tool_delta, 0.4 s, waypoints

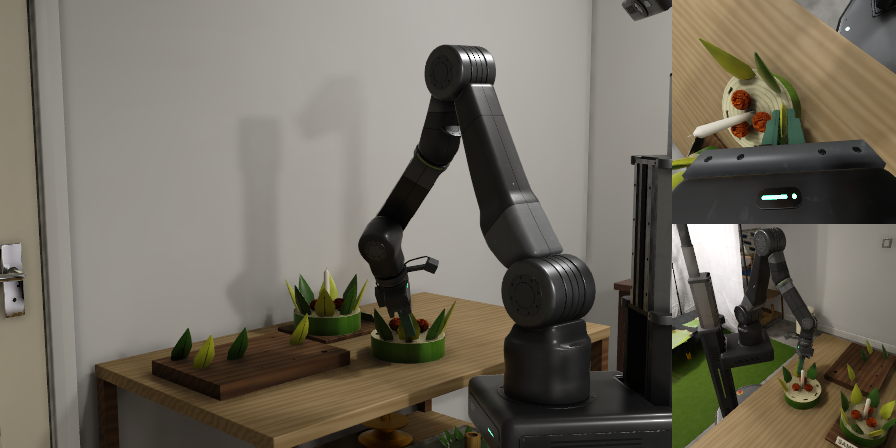R 152 456 1826, 29 89 34, -4 37 -93, 9. Base. Camera 533, 0 13 99, 100 1 0

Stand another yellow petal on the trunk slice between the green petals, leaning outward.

R499502504500500500499 B500500500
